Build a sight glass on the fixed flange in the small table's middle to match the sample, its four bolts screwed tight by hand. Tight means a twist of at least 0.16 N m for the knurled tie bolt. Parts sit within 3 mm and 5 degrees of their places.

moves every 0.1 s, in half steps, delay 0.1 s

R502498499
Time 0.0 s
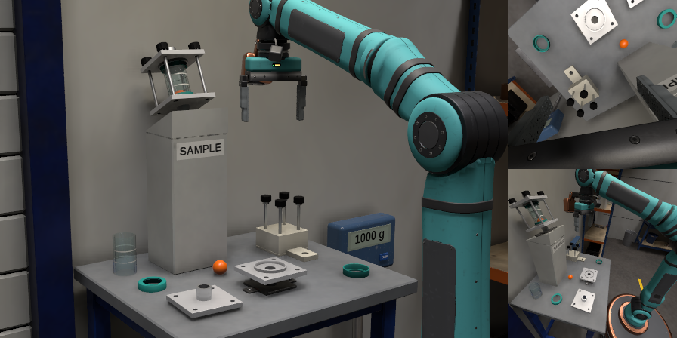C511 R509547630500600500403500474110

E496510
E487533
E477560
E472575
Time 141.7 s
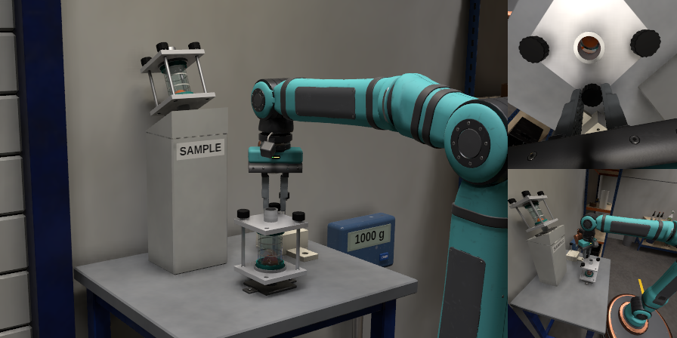C511 R510593620500600500400500508024

R501498496500638500500
R502498495500638500500
R502498496500638500500
R501498496500638500500
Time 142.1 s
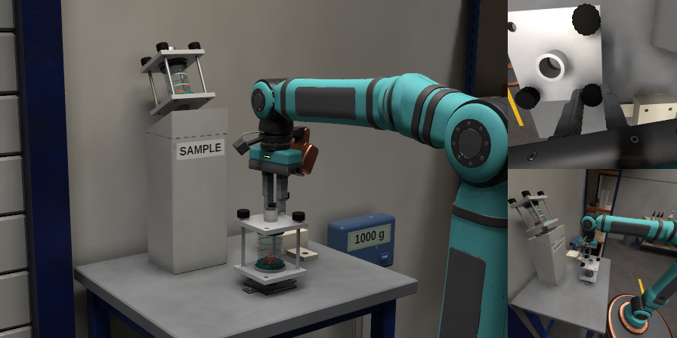C511 R510593620500600500436500577024

R501498496500640500500
R502498496499640502500
R500498498500640502500
R500498498500638502500
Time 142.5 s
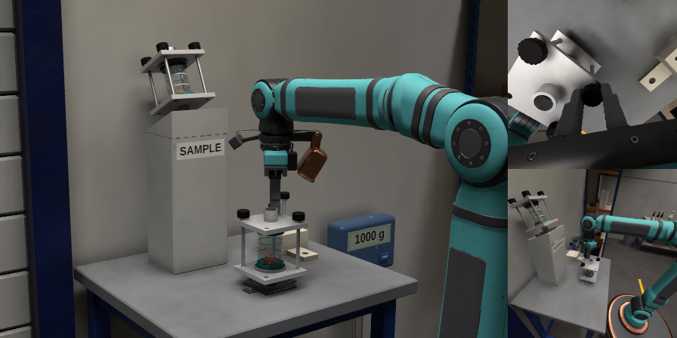C511 R510593620500600500511500599024

R500498498500624502500
R501498497501584502500
R501498497501544502500
hold
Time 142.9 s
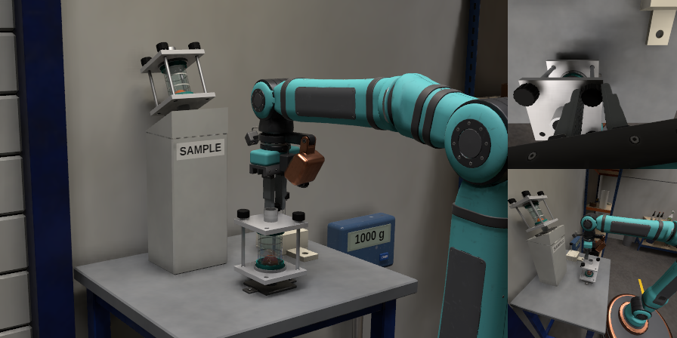C511 R510594619500600500568500573024

hold
hold
R501498499500456500511
R501498499500412500500
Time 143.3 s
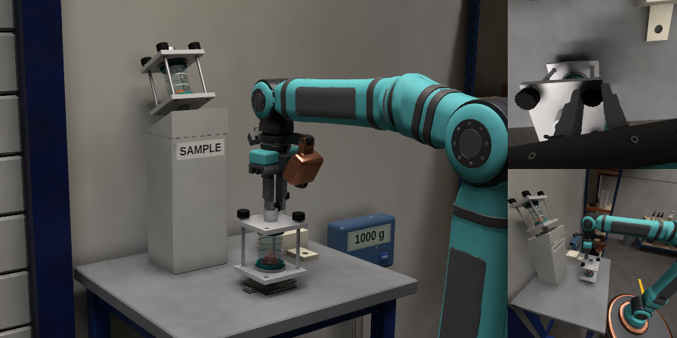C511 R510594619500600500570500571024

R501498499500378500500
R502498499500366500500
R501498497502362499500
R500498498502362500500
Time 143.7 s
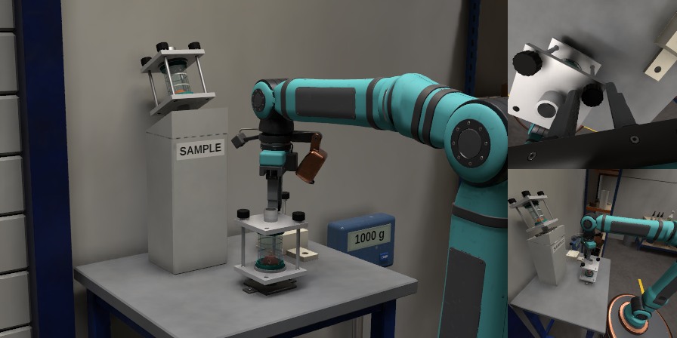C511 R510594619500600500510500599035

R500498498502362500500
R500498498500362500500
R503498499500362500500
R501498498500362500500
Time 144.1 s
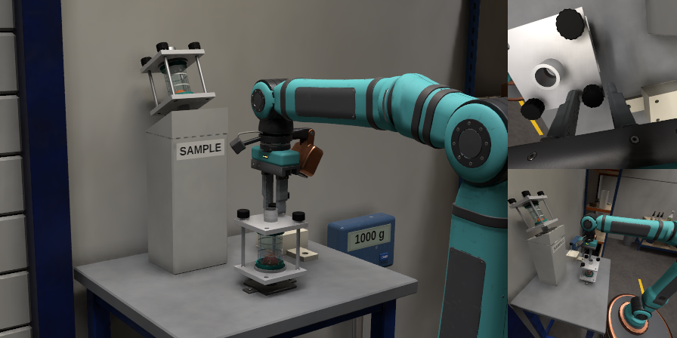C511 R510594619500600500436500577035

R501498499500362500500
R502498499500362500500
R501498497502362499500
R502498498502362500500
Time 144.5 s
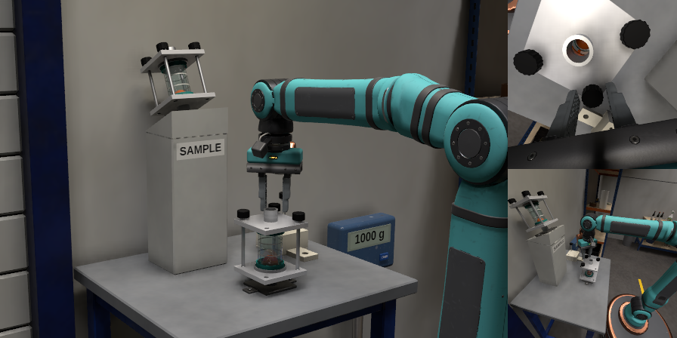C511 R510594620500600500400500507035

R502496498500362500500
R502496498500362500500
R503498499500362500500
R501498498500362500500
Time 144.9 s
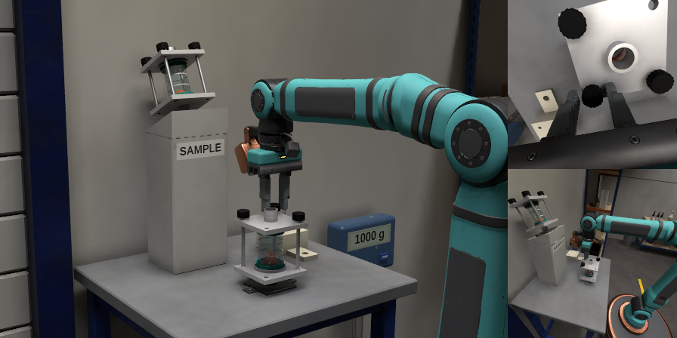C511 R510593619500600500425500433035

R501498499500362500500
R502498499500362500500
R501498497500362500500
R502498498500362500500
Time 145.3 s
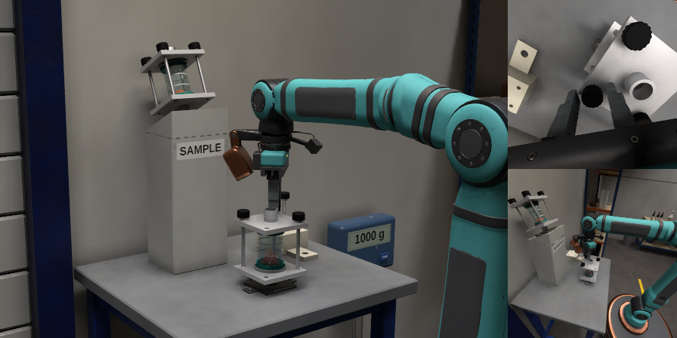C511 R510594619500600501496501400035

R500498498500362500500
R501498498500362500500
R501498498500362500500
R501498498500362497500
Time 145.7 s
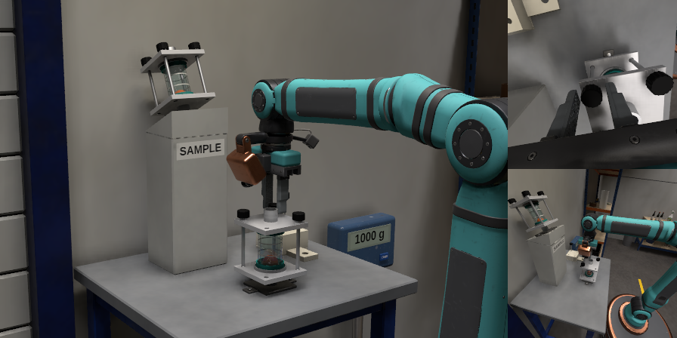C511 R510594619500600500569501427035

R502498499500362497500
R502498499499362498500
R502498499500362500465
R502498498500418500500
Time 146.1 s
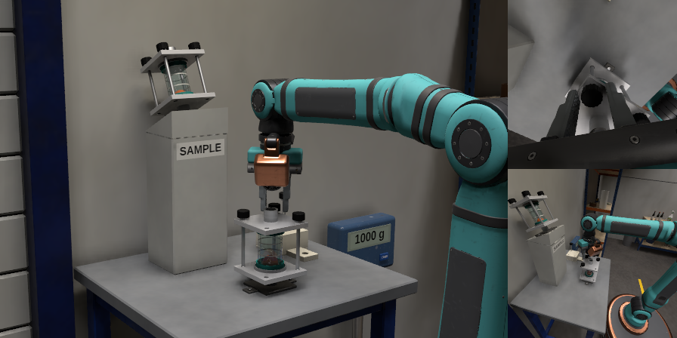C511 R510594619500600500600500499033

R502498498500504500500
R502498498500580500500
R502498498500620500500
R502498498500634500500
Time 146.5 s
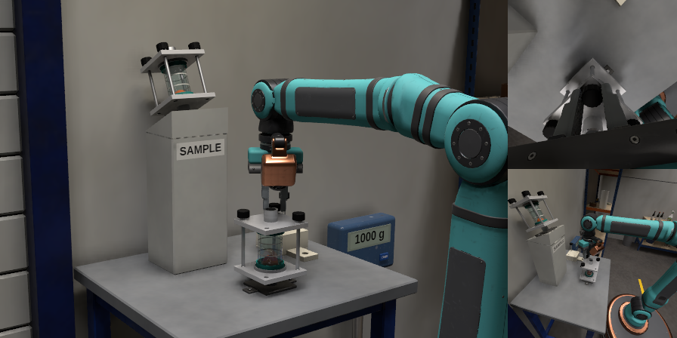C511 R510594619500600500600500497025

R502498498500638500500
R501498497500638500500
R503498498501638502500
R503498497501638502500
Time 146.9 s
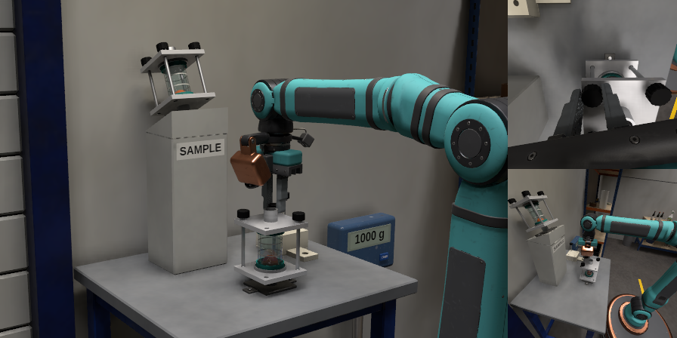C511 R510594619500600500568500427025

R502498497500638500500
R504498497500638500500
R503498497500638502500
R502498498500638502500
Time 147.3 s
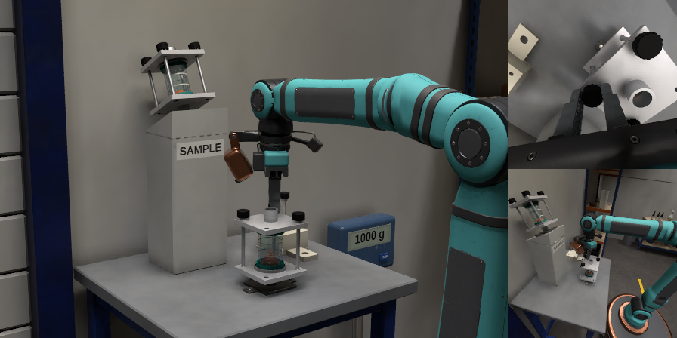C511 R510594620500600500495500400025

R504498497500640502500
R503498497500638500500
R502498496500638500500
R503498497500638500500
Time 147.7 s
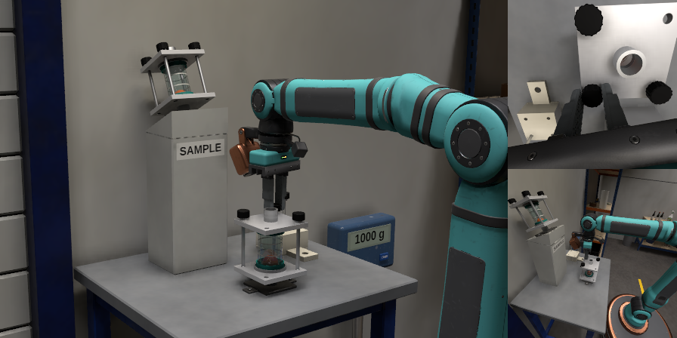C511 R510594620500600500425500434025

R502498497500638500500
R502498496500638500500
R503498497500638500500
R502498496500638500500
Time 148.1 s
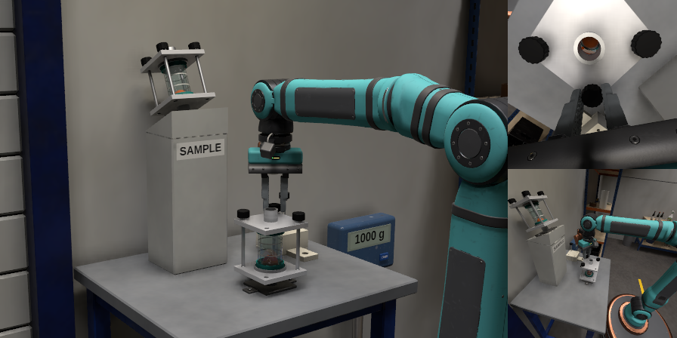C511 R510594620500600500400500508025

R502498498500638500500
R501498497501638502500
R502498496501638502500
R501498496501638501500
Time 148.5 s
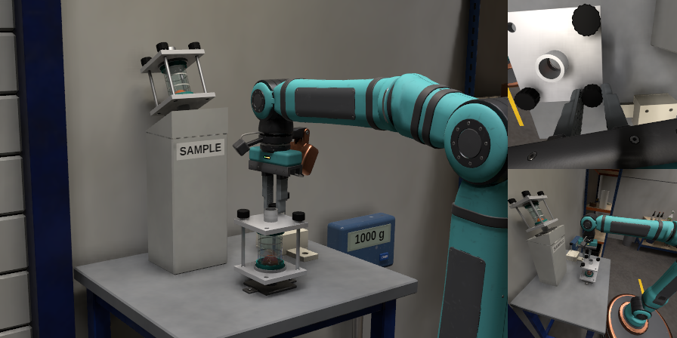C511 R510594620500600500436500577025

R502498497500638500500
R502498496500640500500
R501498496500640500500
R502498498500638502500
